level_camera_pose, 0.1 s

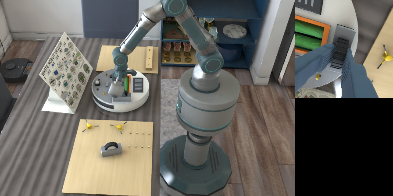R -120 1230 1384, -1 100 -1, 1 -1 -100, 19. Base. Camera 2103, 1 67 74, 100 -2 0
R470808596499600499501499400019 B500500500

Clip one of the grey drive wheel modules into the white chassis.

R470810596499600499501499400000
